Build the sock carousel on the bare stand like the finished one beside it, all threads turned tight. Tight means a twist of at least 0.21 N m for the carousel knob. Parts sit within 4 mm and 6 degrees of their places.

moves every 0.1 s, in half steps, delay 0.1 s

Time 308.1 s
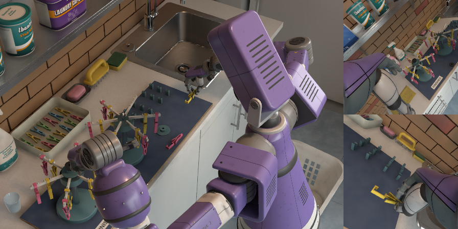C542 R525850666500600500414500551007t515535624i524556626m506557625r490542556e615779637 L450756471500600500562500422090t515506624i523401625m506401625r490460566e495764418

R488496490488500505500
R474492478475498512500r500501499
R466490472467498514500
R464490470467498514500
R463488469467496514500
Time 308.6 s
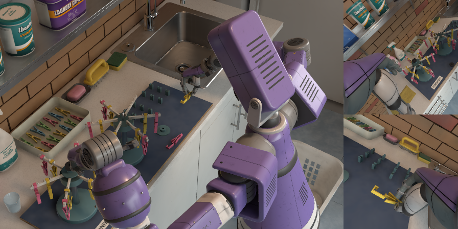C542 R518848660492598480413503550007t515535624i524556626m506557625r490543555e612781637 L450756471500600500562500422090t515506624i523401625m506401625r490460566e495764418

R464488470465496516500e481508503
R465488467465498516500
R463488469465498516500
R465492467465498516500
R463490469465498516500
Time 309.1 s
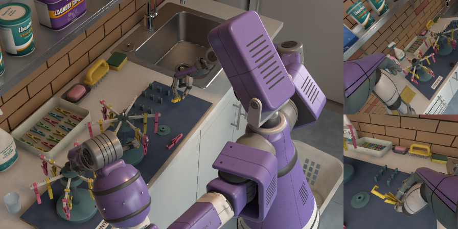C542 R508845650480585451411505546007t515535624i524556626m506557625r490543555e607785638 L450756471500600500562500422090t515506624i523401625m506401625r490460566e495764418

R465490467465498516500
R463490466465498516500
R463492466465498516500
R463492466467498514500
R465492467467498514500
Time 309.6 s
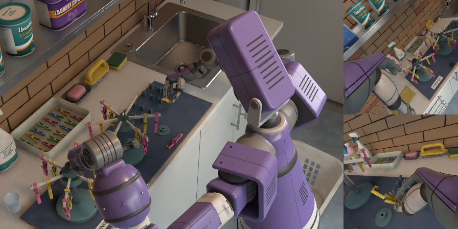C542 R498841641471562427410507542007t515535624i524556626m506557625r490543555e600794636 L450756471500600500562500422090t515506624i523401625m506401625r490460566e495764418

R463492466465498516500
R463494466465498516500
R462494464465496516500
R460492466467496514500
R460492466465498516500
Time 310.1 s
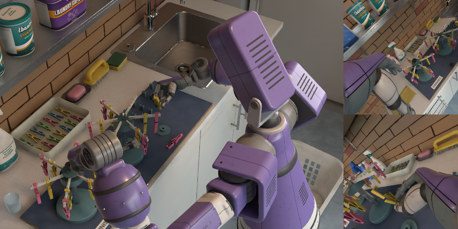C542 R488838631467533412408507538007t515535624i524556626m506557625r490543555e591805632 L450756471500600500562500422090t515506624i523401625m506401625r490460566e495764418

R462494464465498516500e459554467
R462496462465498516500e458558460
R459494459467498514500e454556456
R455492454470498514500e452552451
R457492450478500509500e461540457
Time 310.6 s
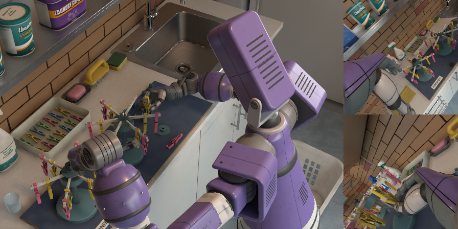C542 R477835621466501406406505534007t515535624i524556626m506557625r490543555e579819622 L450756471500600500562500422090t515506624i523401625m506401625r490460566e495765418

R457494447488500505500e473528468
R465492456
R476498468
R488494484
R497498494
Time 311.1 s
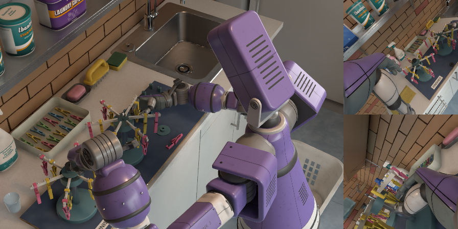C542 R470833611466495406406505534007t515535624i524556626m506557625r490543555e575823617 L450756471500600500562500422090t515506624i523401625m506401625r490460566e495764418

hold
hold
R490500504
R481502506
R476500509497498500500
